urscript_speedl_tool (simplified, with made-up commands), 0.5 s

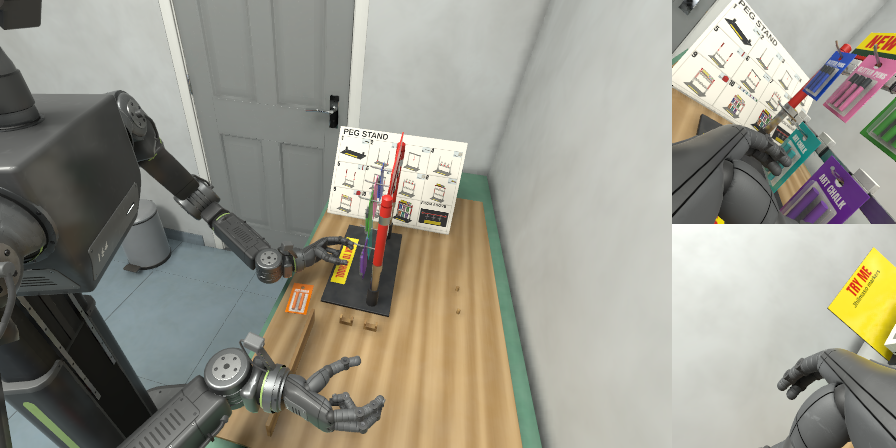R 60 476 251, 91 -7 42, 42 0 -91, 54, tips 12 6 105, 20 73 105, 5 72 105, -8 34 55, -18 32 50. L 51 596 659, 96 4 -26, -26 2 -96, 53, tips 13 -6 105, 20 -72 106, 6 -72 106, -8 -34 54, -18 -33 48. Base. Camera 706, 2 60 80, 100 -4 0

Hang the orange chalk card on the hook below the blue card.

right: speedl(in_tool([0.000, -0.001, 0.000, 0.00, 0.00, 0.00]), a=5)
right: rq_move(84)
right: set_thumb([0.000, 0.000, 0.000])
right: set_index([0.000, 0.000, 0.000])
right: set_middle([0.000, 0.000, 0.000])
right: set_ring([0.000, 0.000, 0.000])
right: set_little([0.000, 0.000, 0.000])
left: speedl(in_tool([-0.007, -0.015, -0.111, -0.64, -0.21, 0.12]), a=5)
left: rq_move(86)
left: set_thumb([0.000, 0.000, 0.000])
left: set_index([0.000, 0.000, 0.000])
left: set_middle([0.000, 0.000, 0.000])
left: set_ring([0.000, 0.000, 0.002])
left: set_little([-0.002, 0.000, 0.001])
set_base([0.000, 0.000, 0.000])
